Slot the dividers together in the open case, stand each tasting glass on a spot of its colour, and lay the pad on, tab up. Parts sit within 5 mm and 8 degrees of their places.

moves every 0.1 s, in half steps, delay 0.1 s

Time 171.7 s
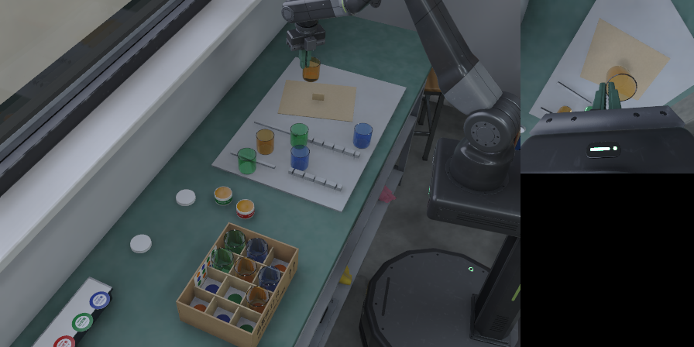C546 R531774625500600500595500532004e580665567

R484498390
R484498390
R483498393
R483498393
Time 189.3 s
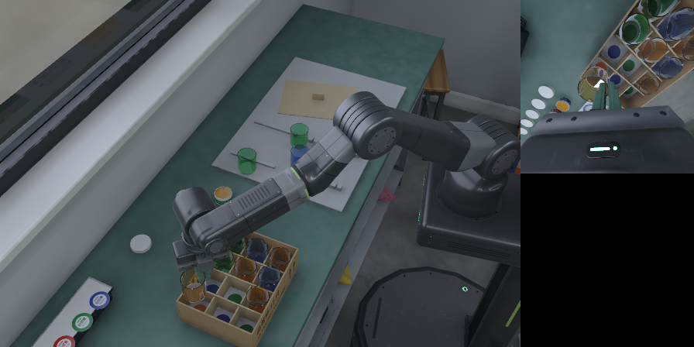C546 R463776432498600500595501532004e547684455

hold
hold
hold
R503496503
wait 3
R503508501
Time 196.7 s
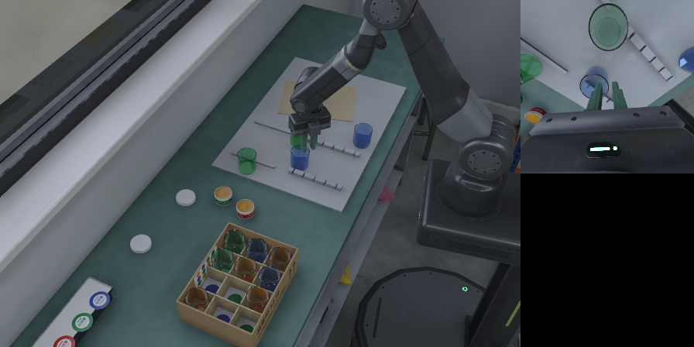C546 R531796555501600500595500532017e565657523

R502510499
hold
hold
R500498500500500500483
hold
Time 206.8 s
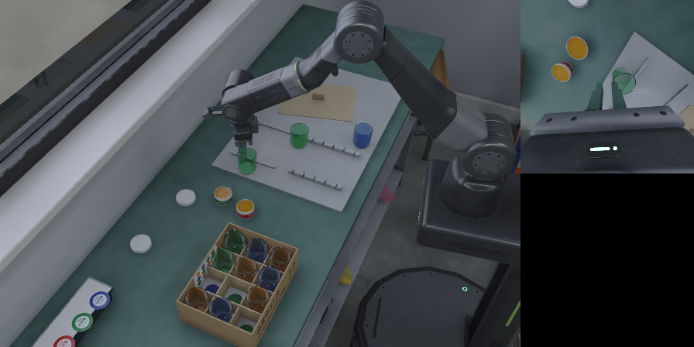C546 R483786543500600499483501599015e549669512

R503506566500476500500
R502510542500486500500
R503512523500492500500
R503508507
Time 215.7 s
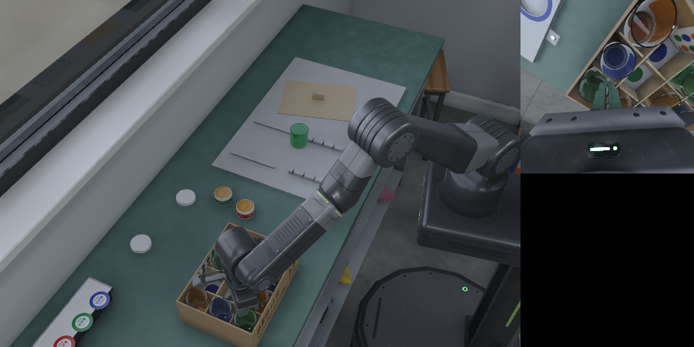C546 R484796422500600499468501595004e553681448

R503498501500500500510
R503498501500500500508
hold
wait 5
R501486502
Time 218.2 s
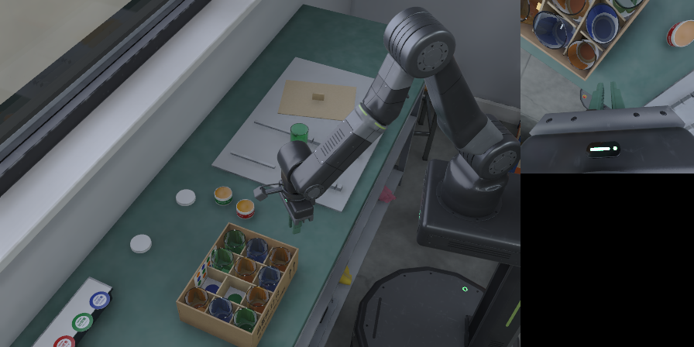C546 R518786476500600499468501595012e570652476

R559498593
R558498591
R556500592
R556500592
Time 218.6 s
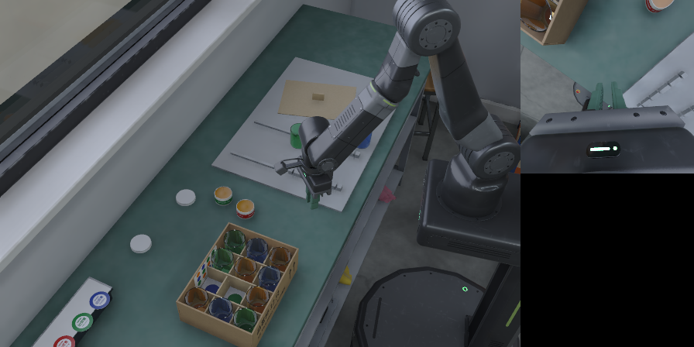C546 R530786496500600499468501595015e574647486

R558498591
R558498591
R558500591
R556500592
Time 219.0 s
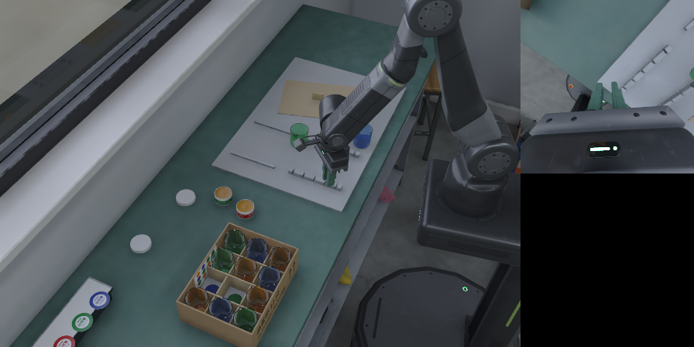C546 R543786516500600499468501595015e578644498

R556498592
R556498592
R556500592
R556500592
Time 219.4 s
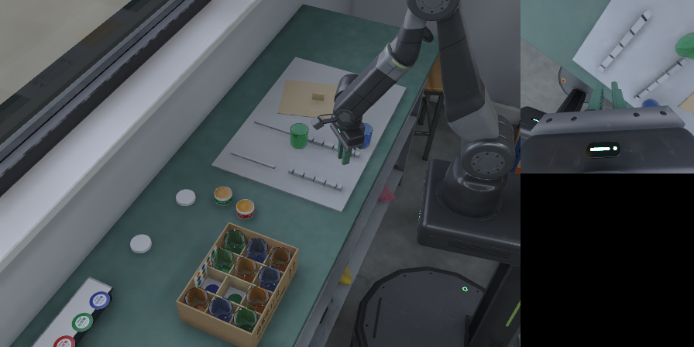C546 R555786536500600499468501595015e582643510

R556498592502500499503
R556498592
R556500592
R552502585
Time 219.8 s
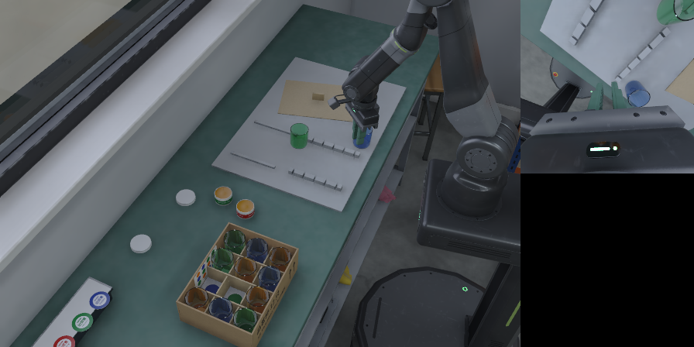C546 R567786556500600499468501595018e587643522

R545506574
R532512552
R516514528
R506508510
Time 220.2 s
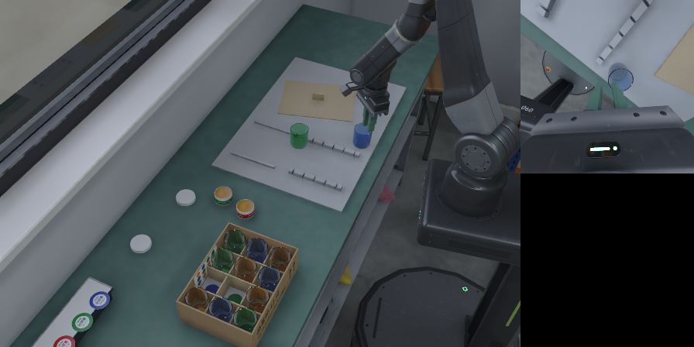C546 R576788570500600499468501595018e591645533

hold
R499500498503500501500
R499500498
hold
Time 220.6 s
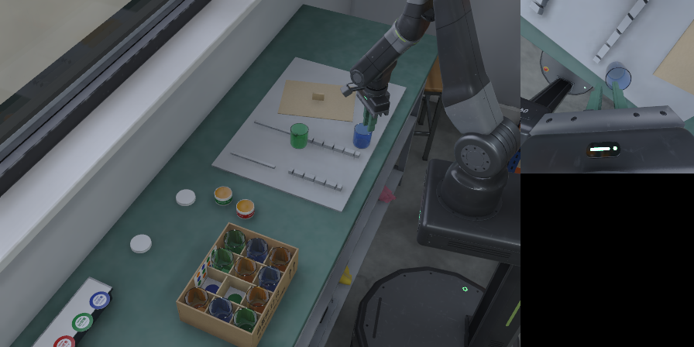C546 R576789570500600500468500595018e590646535

hold
hold
R500498496
R499500496
R499500496
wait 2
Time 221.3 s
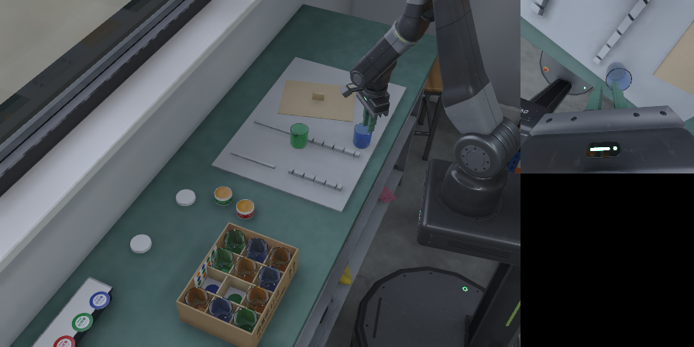C546 R576789570500600500468500595018e590646535

hold
R502506499
R502516499
R502530499
R501538497
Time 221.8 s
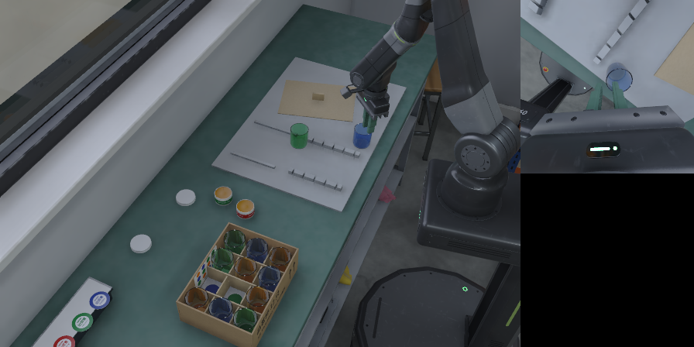C546 R576791570500600500468500595018e589647536

R499532498
R499520498
R502510499
hold
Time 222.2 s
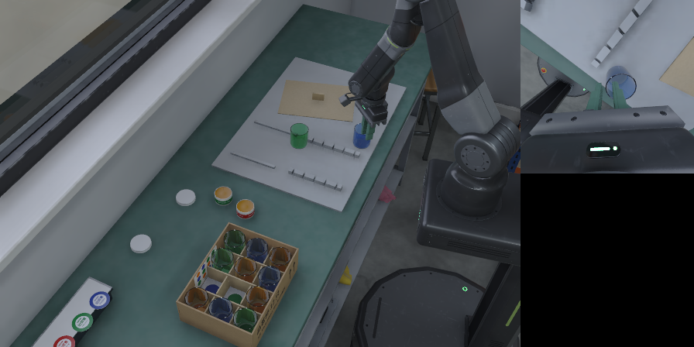C546 R576798570500600500468500595018e584652540

hold
R501498497500500500482
hold
hold
hold
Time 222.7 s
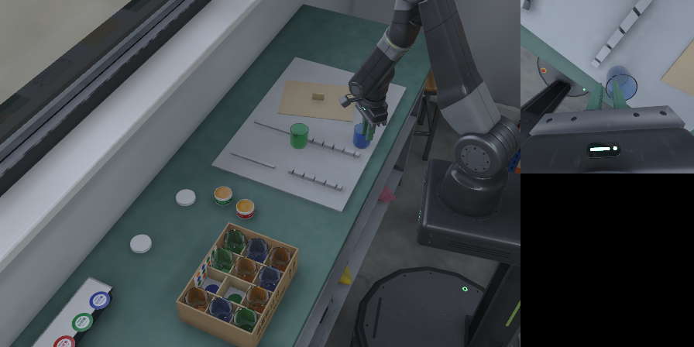C546 R576798570500600500468500595008e584652541

hold
hold
R499486498
R499470498
R501444497
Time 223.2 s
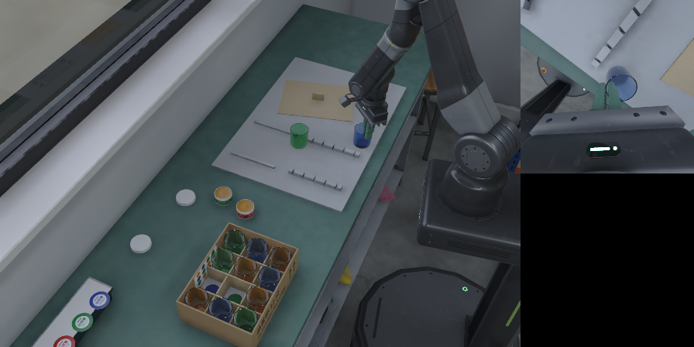C546 R576797570500600500468500595005e584651540

R498422494
R485414480
R471422460
R454446439
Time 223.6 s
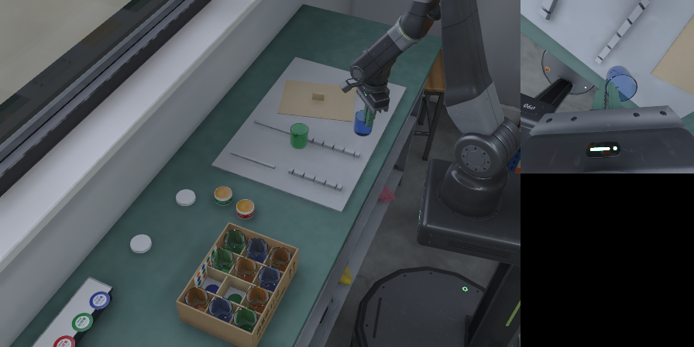C546 R575782569500600500468500595005e594642529

R441470424
R435488419
R431498416
R431502416
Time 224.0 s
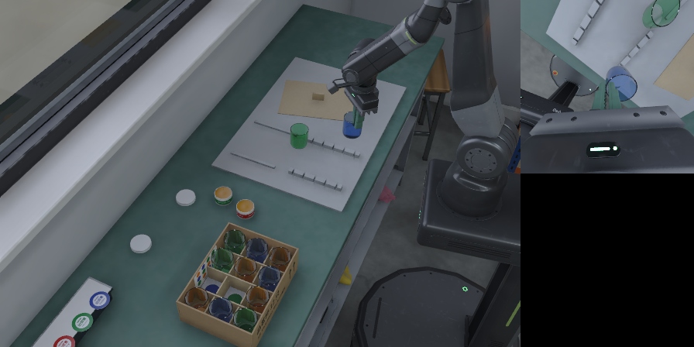C546 R563774554500600500468500595005e596638516

R431500416
R431500416
R431500416
R431500416
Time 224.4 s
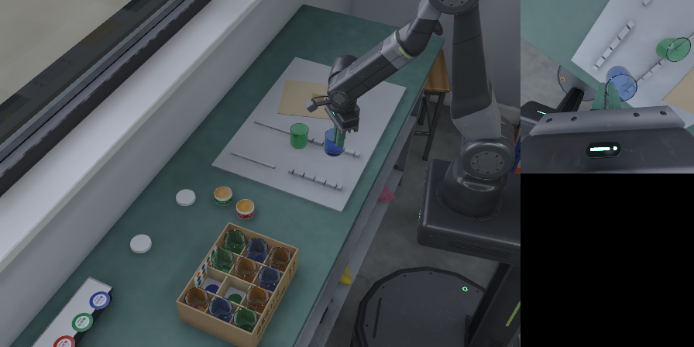C546 R547774536501600500468500595005e591639507

R431500416
R431502416
R431502416
R431500416501500502500
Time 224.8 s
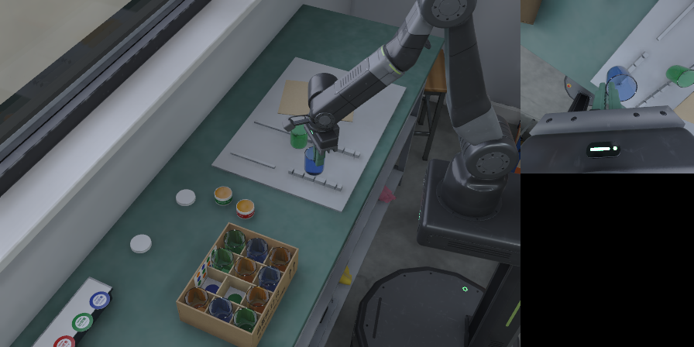C546 R532774517500600500468500595005e584641499

R431500416
R432500417
R432500417
R432498417
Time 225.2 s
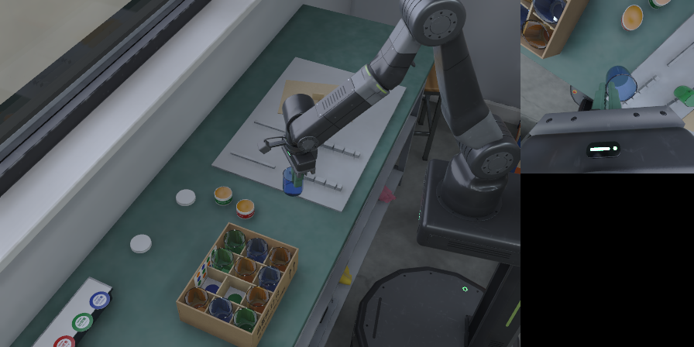C546 R517775499500600501468499595005e576646490

R435498419
R435498419
R434498417
R434498417
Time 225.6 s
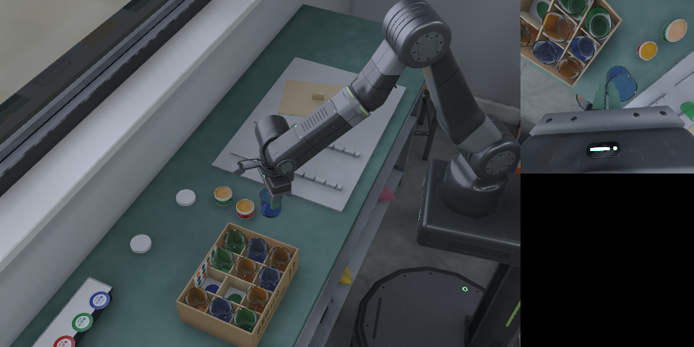C546 R502774481500600501468499595005e569652481

R435500419
R433498419
R433498419
R435498419
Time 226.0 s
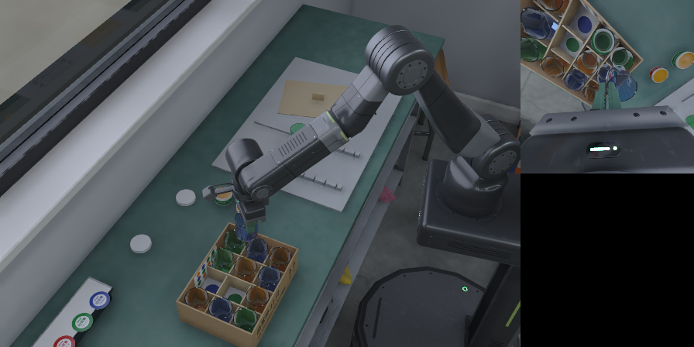C546 R486775463500600501468499595005e560661471

R435498420
R440500425
R447502433
R464506454
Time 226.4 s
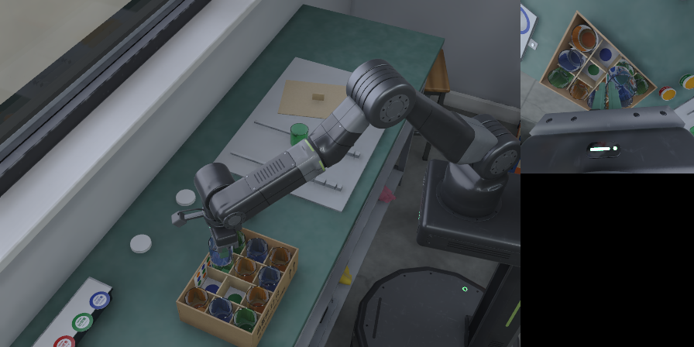C546 R472775445500600501468499595005e552673462

R481508475
R493506492
R499500498
hold
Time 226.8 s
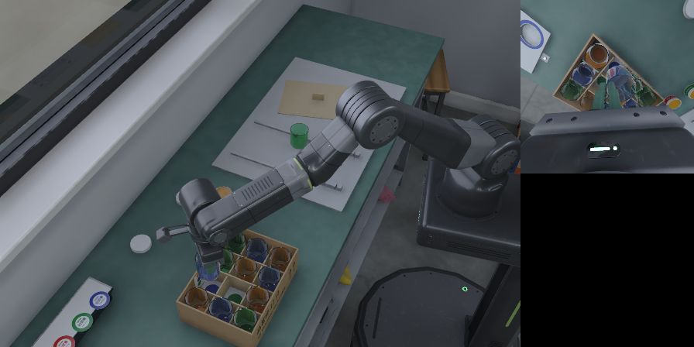C546 R466777438500600501468499595005e548680458

hold
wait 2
R504496505
hold
hold
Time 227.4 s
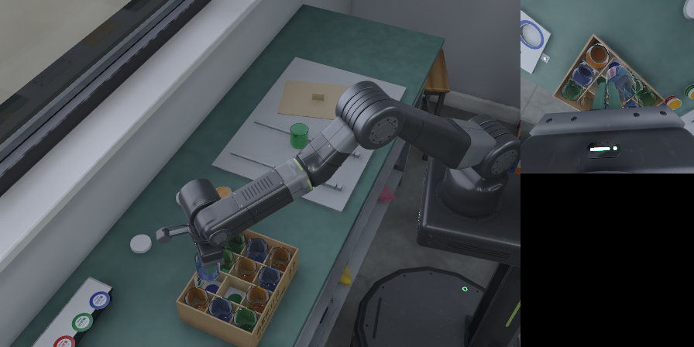C546 R466777438500600501468499595005e548680458

hold
R503508501
R504520500
R504534500
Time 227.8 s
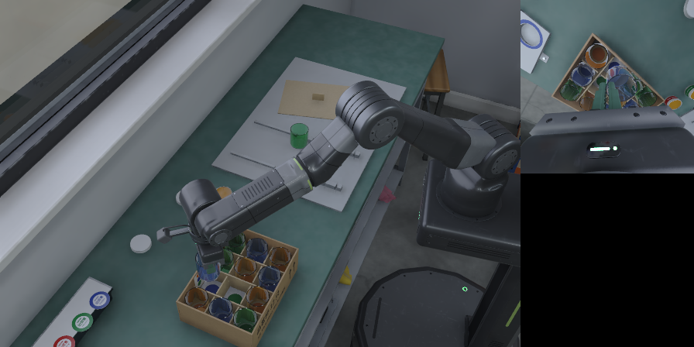C546 R466778439500600501468499595005e548680458

R503544501
R501550504
R501550502
R503544501
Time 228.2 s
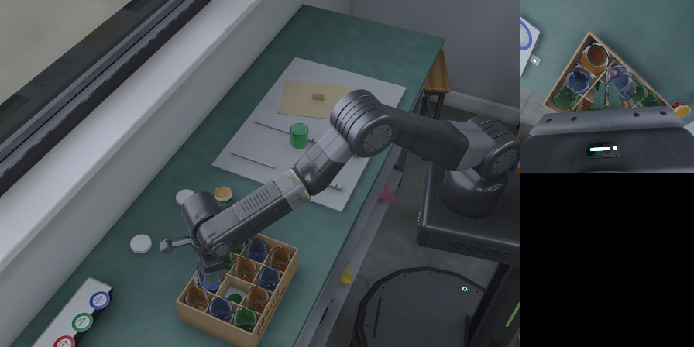C546 R466788439500600501468499595005e546684457

R503534501
R503524501
R503516501
R503508501
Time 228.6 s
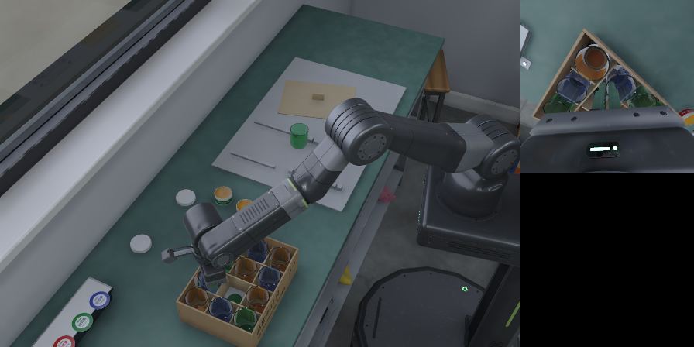C546 R466796439500600501468499595005e544689456

hold
hold
R503498501500500500510
R503498501500500500507
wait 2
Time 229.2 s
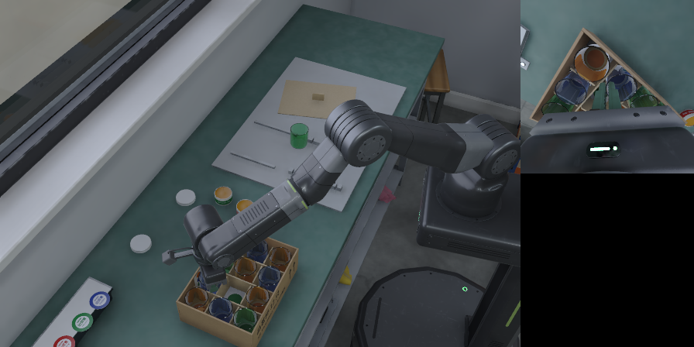C546 R466797439500600501468499595008e544689456

hold
hold
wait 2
R503486501
R503470503
